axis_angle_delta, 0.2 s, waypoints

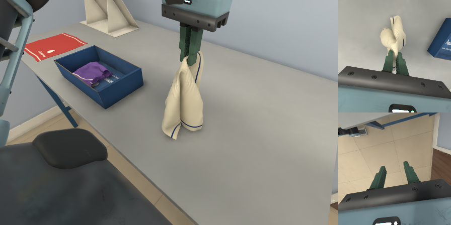R 466 -289 151, 1 0 -100, 100 0 1, 46. L 492 224 208, 2 3 -100, 0 100 3, 10. Base. Head 40 47. Camera 220 51 373, 52 44 -73, 64 -77 0

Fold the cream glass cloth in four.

right position: 0.0 0.0 0.0
left position: -0.6 3.3 0.6; rotation: 0.89 -0.44 0.09 2.3; gripper: 0.6
base: 0.0 0.0 0.0
head: -0.1 0.0
